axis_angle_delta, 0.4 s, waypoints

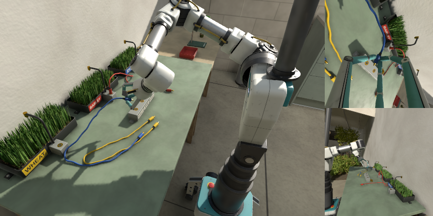R 555 8 131, 64 -32 -70, 22 -80 56, 8, tips 0 -15 198, 5 7 196, -5 7 196. Base. Camera 175 612 666, 26 -72 -65, -94 -35 2

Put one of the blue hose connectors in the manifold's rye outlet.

position: -2.4 -6.3 0.0; rotation: 0.44 -0.63 -0.63 28.5; gripper: 0.0; thumb: 0.0 1.8 -0.6; index: -1.3 -1.1 -0.6; middle: 1.2 -1.1 -0.6
base: 0.0 0.0 0.0
